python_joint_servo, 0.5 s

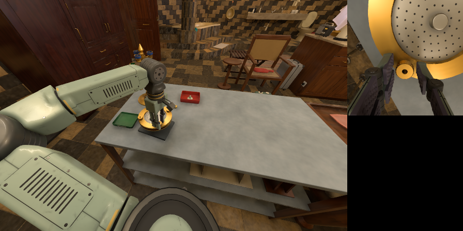R joints -71 110 76 120 65 92 75, 616 43 121, 0 0 -100, 80 -60 0, 33. Torso joints 590. Base. Head -3 44. Camera 238 -4 524, 72 -4 -69, -5 -100 0
arm.servo_j([-1.235, 1.924, 1.323, 2.087, 1.141, 1.603, 1.310])
arm.gripper.move(0.033)
torso.move(0.590)
base.move(0.000, 0.000, 0.000)
head.move(-0.055, 0.766)

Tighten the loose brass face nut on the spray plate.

arm.servo_j([-1.238, 1.919, 1.319, 2.090, 1.146, 1.604, 0.122])
head.move(-0.056, 0.765)
